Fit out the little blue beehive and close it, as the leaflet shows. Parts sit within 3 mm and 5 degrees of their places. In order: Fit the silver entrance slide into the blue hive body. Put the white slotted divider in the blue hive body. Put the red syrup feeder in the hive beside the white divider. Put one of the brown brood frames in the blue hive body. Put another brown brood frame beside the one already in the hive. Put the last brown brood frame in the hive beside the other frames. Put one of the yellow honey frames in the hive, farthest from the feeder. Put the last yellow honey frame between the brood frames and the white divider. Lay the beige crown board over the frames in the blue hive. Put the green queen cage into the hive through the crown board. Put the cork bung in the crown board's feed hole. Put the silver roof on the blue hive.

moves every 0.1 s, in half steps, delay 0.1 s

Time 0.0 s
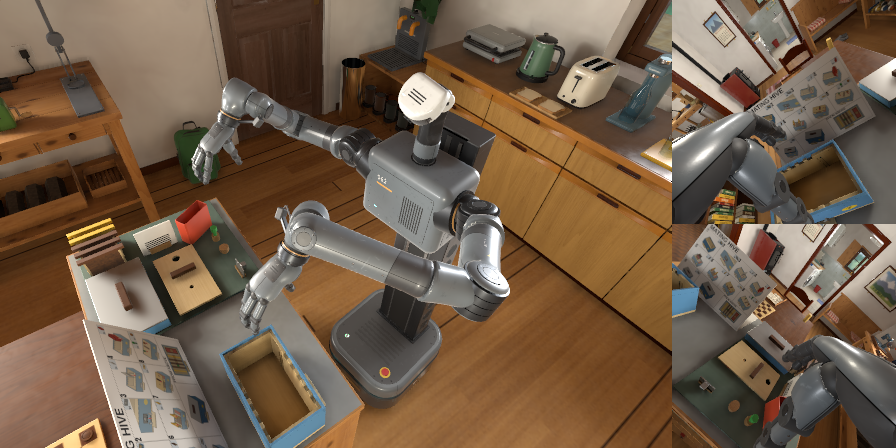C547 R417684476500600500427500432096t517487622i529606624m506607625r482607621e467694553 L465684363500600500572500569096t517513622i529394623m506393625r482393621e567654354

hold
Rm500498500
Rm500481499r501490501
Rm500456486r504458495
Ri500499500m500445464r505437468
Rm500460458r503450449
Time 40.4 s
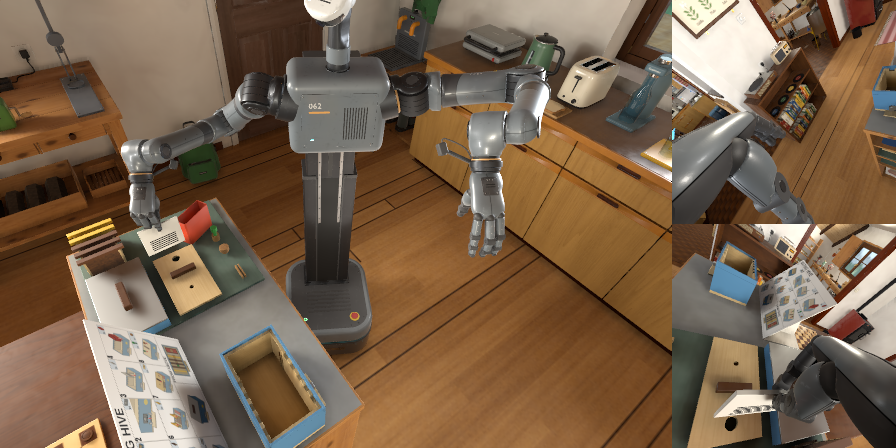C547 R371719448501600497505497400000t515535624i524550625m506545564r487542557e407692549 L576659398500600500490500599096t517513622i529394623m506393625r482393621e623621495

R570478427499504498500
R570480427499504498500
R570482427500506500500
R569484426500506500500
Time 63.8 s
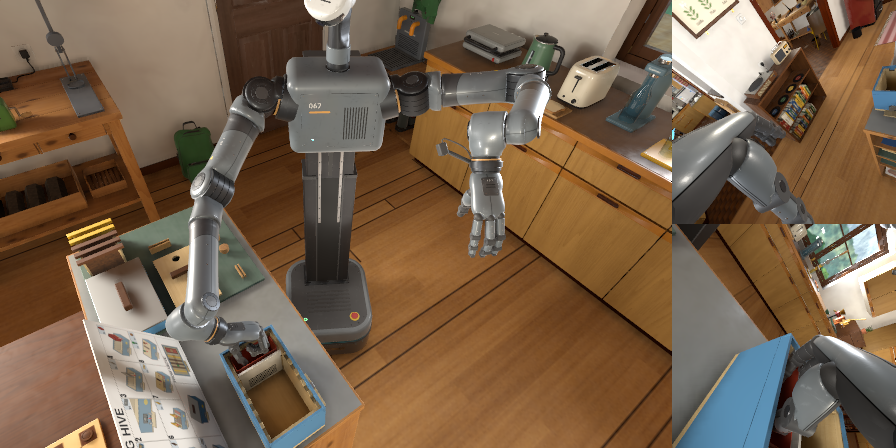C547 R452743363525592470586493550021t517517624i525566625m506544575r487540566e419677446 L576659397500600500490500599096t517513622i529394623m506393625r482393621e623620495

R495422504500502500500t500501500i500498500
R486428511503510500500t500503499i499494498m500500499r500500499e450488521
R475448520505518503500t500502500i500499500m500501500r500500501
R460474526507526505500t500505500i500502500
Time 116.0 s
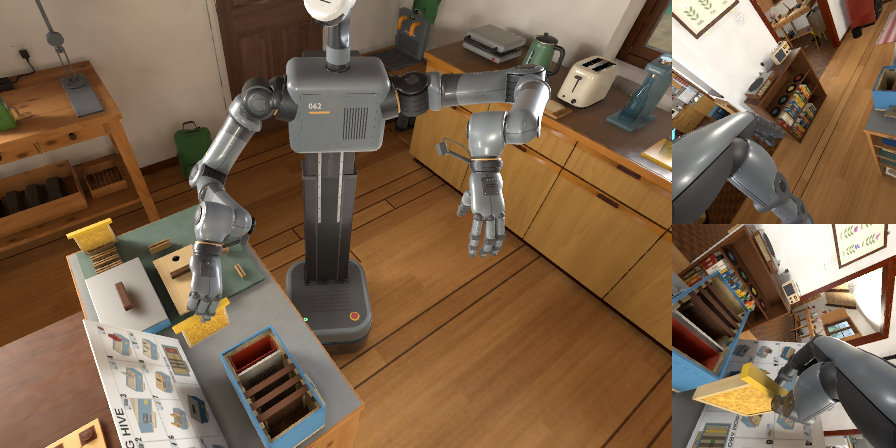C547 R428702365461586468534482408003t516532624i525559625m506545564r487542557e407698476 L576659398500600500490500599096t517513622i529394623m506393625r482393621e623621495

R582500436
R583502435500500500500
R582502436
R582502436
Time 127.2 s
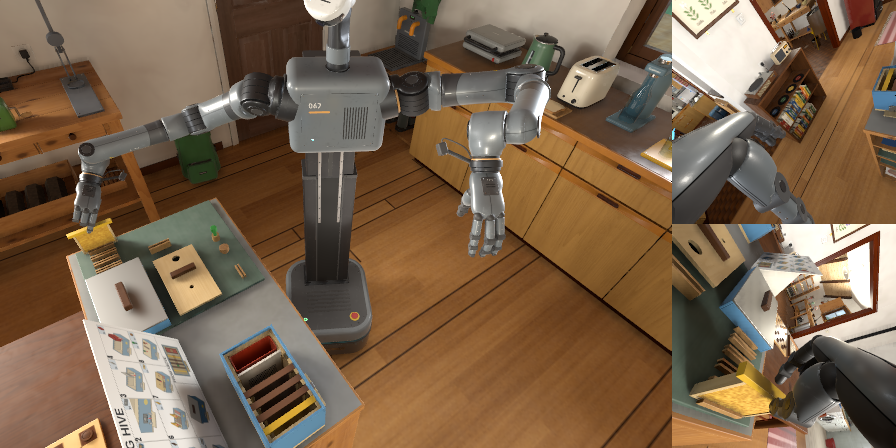C547 R301741470461586468535481408009t517528624i525564625m506543574r487540566e388680535 L576659398500600500490500599096t517513622i529394623m506393625r482393621e623621495

hold
hold
hold
R500500500t500507499i499493499
hold
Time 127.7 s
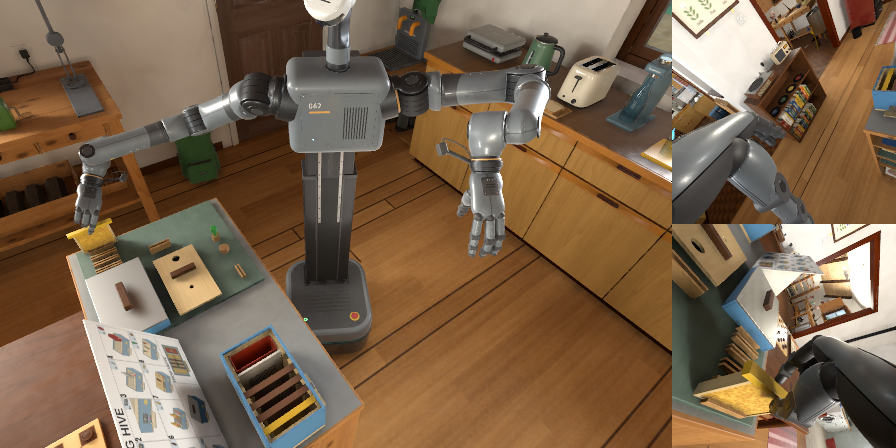C547 R301742470461586468535482408008t517529624i525564625m506543574r487540566e388680534 L576659398500600500490500599096t517513622i529394623m506393625r482393621e623621495

Rt500506500i499494500
Rt501502499i500497499
Rt501506498i499494497m500500499r500500499
Rt501509497i499491496m500500497r500500497
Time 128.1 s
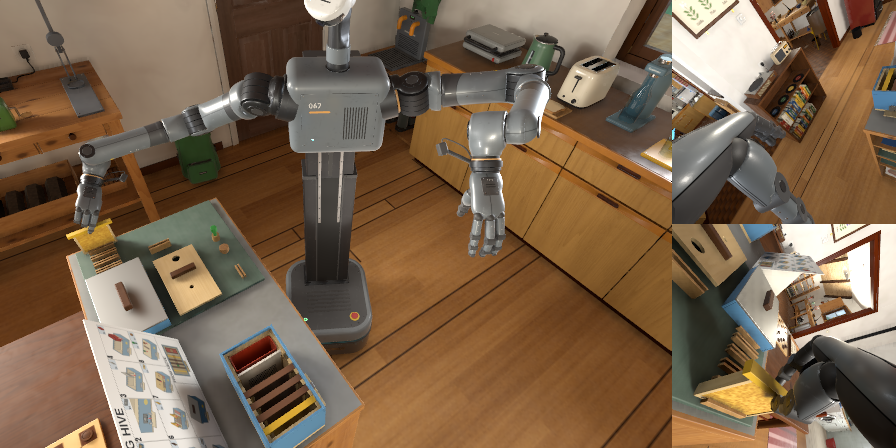C547 R301742470461586468535482408003t516532624i525560626m506543574r487540566e388680534 L576659398500600500490500599096t517513622i529394623m506393625r482393621e623621495

R500494500i499492497
R500480500m500500497r500500497
R506460498t502509498m500500497r500500497
R517442492m500500497
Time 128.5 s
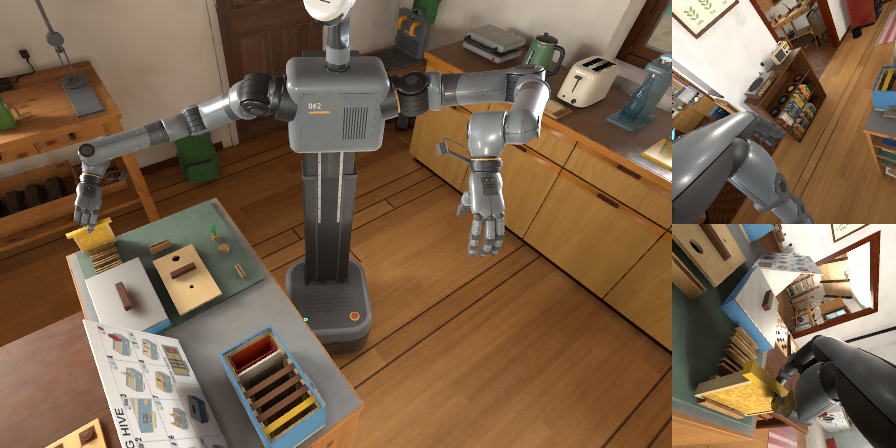C547 R301741470461586468535482408002t516533623i525559625m506544571r487540563e388680535 L576659398500600500490500599096t517513622i529394623m506393625r482393621e623621495

R534440478m500500497r500500497
R556454461
R573468448502498499500m500500497r500501497e519488544
R581476441e517486538
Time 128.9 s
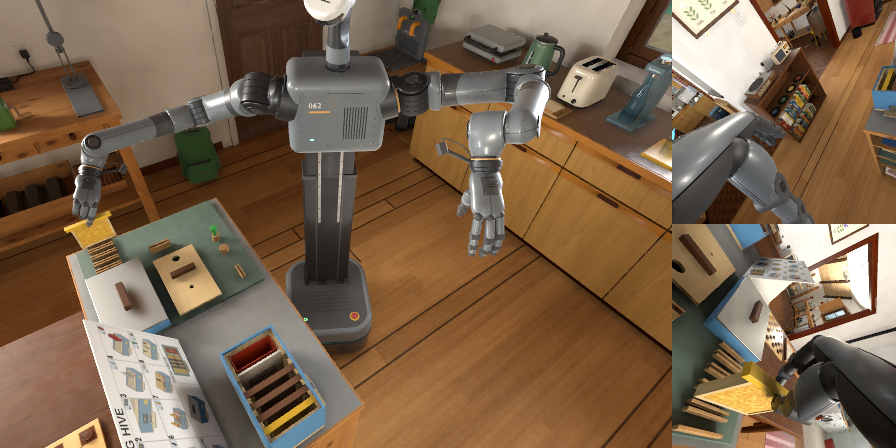C547 R310728464461586468535482408002t516533624i525559625m506544567r487540559e392676546 L576659398500600500490500599096t517513622i529394623m506393625r482393621e623621495

R587478436500500500500e515486532
R586478438m500501498r500501499e510486525
R586478438e505488516
R586480438e512514503
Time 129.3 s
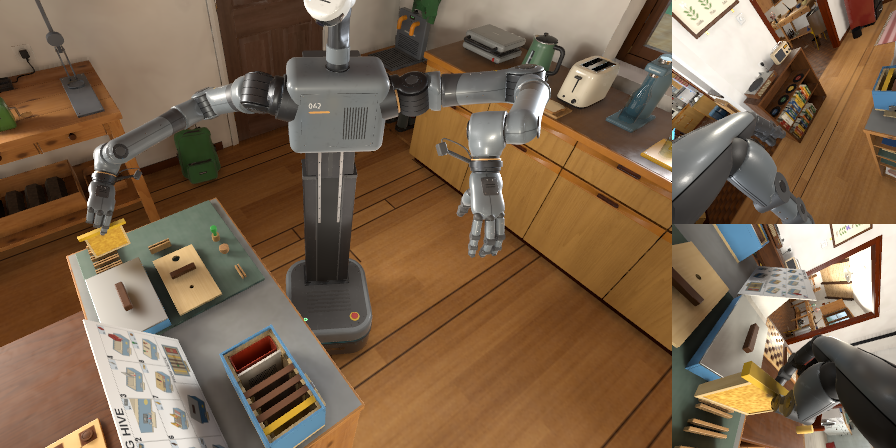C547 R328723450460586469535483408002t516533624i525559625m506544564r487542557e394673552 L576659398500600501490500599096t517513622i529394623m506393625r482393621e623621495

R586478438e513526495
R584480439e508524491
R582480439
R583482437
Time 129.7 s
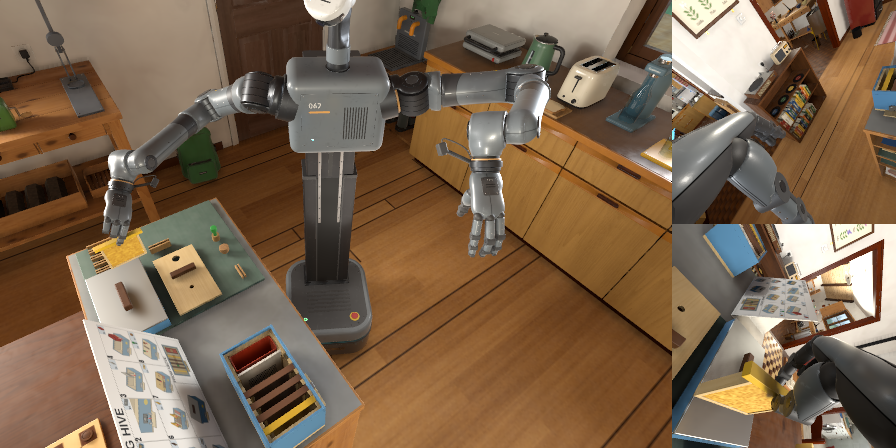C547 R345719437460586468535482408002t516533624i525559625m506545564r487542557e396677551 L576659398500600500490500599096t517513622i529394623m506393625r482393621e623621495

R584484439
R584486439
R583486437
R583484437
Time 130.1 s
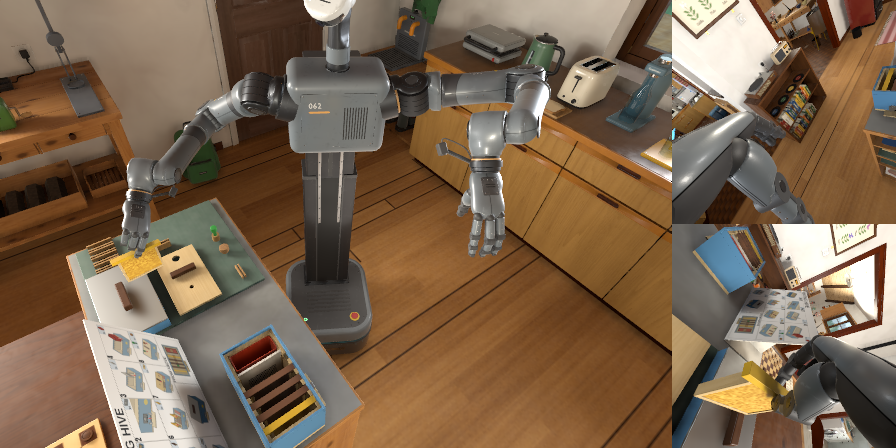C547 R365716422460586468535482408002t516533624i525559625m506545564r487542557e397687542 L576659398500600500490500599096t517513622i529394623m506393625r482393621e623621495

R585484436e510546441
R585486436
R583486437499500498500
R583484440
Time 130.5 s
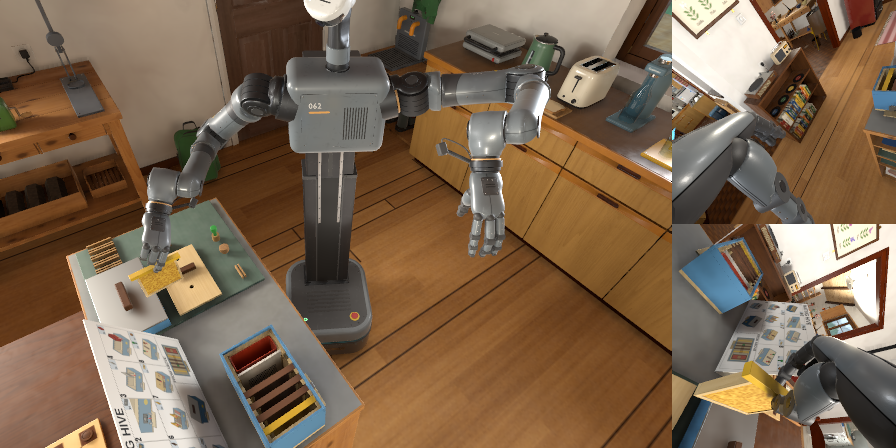C547 R384713407460586468535482408002t516533624i525559625m506545564r487542557e399696528 L576659398500600500490500599096t517513622i529394623m506393625r482393621e623621495

R584484439
R583486437
R583486437
R585486436
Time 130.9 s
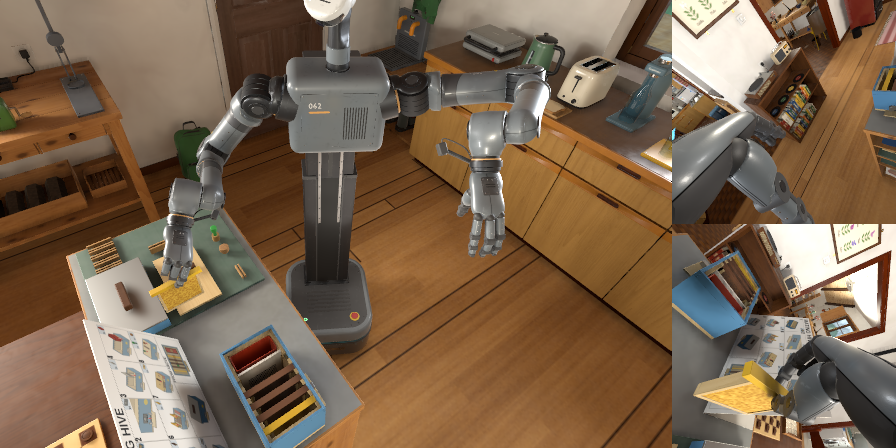C547 R403710393461586468535481408002t516533624i525559625m506545564r487542557e401702510 L576659398500600500490500599096t517513622i529394623m506393625r482393621e623621495

R583490437
R584490439
R584490439
R584492439
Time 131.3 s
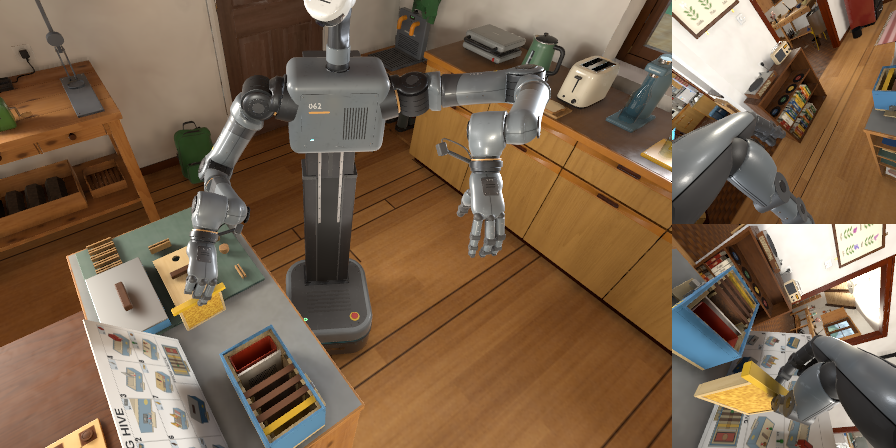C547 R421707379461586468535481408002t516533624i525559625m506545564r487542557e408704492 L576659398500600500490500599096t517513622i529394623m506393625r482393621e623621495

R583492437
R585492436498502501500
R586492438
R586490438499500498500
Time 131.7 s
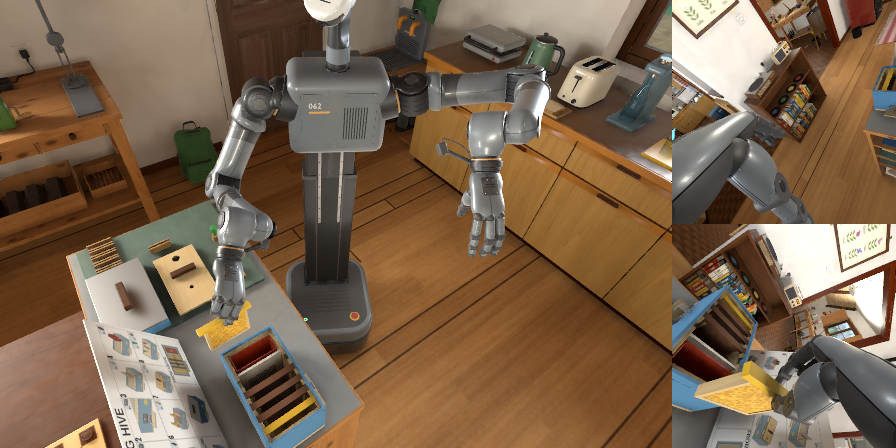C547 R440706365460586468534482408002t516533624i525559625m506545564r487542557e419703474 L576659398500600500490500599096t517513622i529394623m506393625r482393621e623621495

R580494443
R564504452
R544514465
R522518483
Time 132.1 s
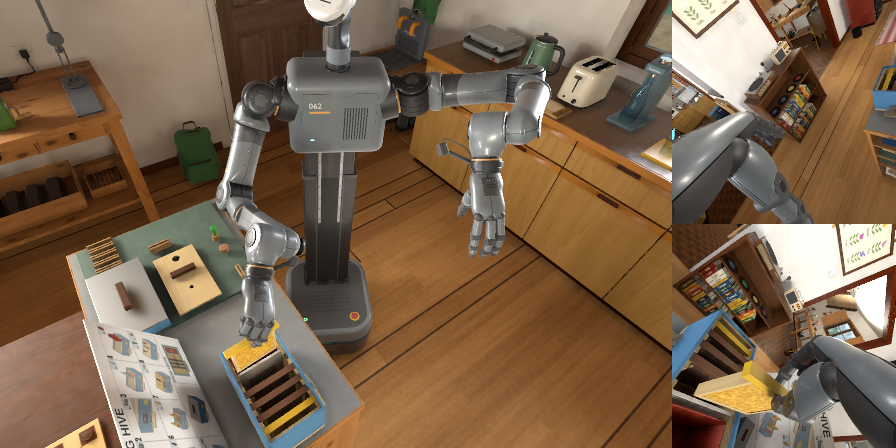C547 R455706354460586468534481408002t516533624i525559625m506545564r487542557e427700464 L576659397500600500490500599096t517513622i529394623m506393625r482393621e623621495

R508516497
hold
hold
hold
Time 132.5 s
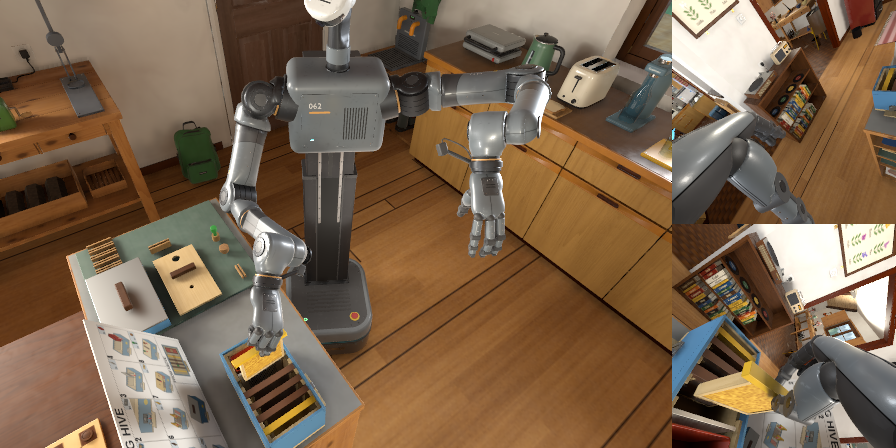C547 R458709351461586468534481408002t516533624i525559625m506545564r487542557e429700463 L576659398500600500490500599096t517513622i529394623m506393625r482393621e623621495

hold
R499508498500504500500
R497518500500508500500
R497536500498506497500
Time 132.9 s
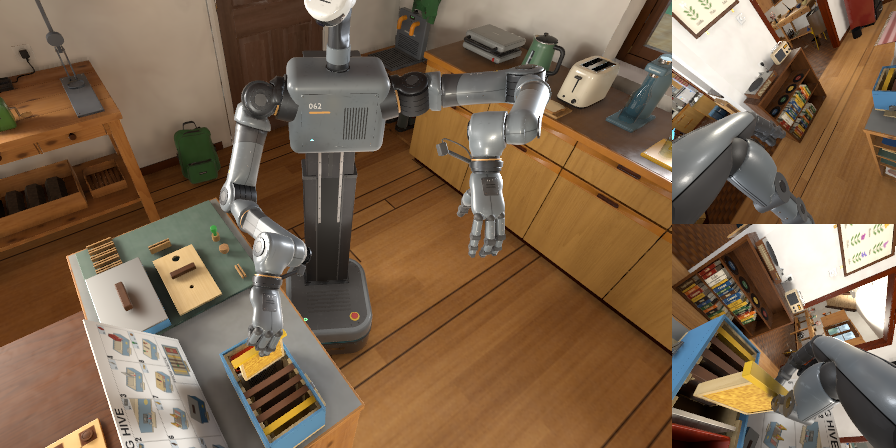C547 R458710351460586468532481407002t516533624i525559625m506545564r487542557e430700463 L576659397500600500490500599096t517513622i529394623m506393625r482393621e623621495

R497554500493504495500
R498566501491502495500
R498568501489500493500
R498558501492500493500
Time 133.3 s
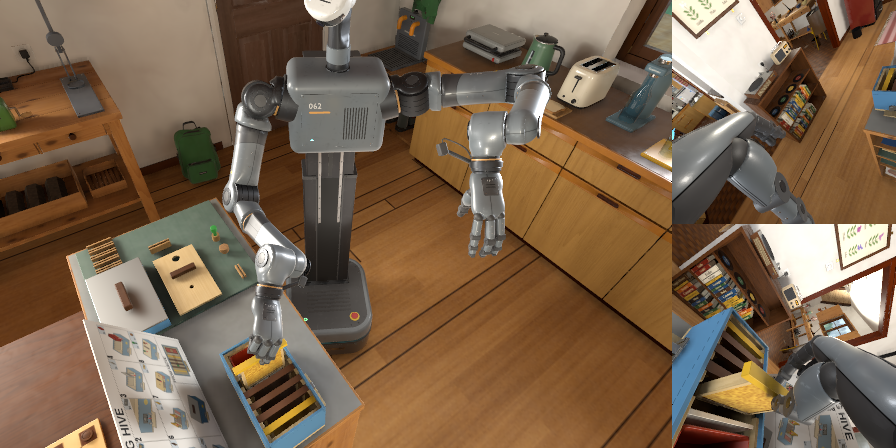C547 R458721351462586466529476407002t516533624i525559625m506545564r487542557e430703468 L576659397500600500490500599096t517513622i529394623m506393625r482393621e623621495

R501544502493500495500
R501528502
R501518502496500498500
R500506500
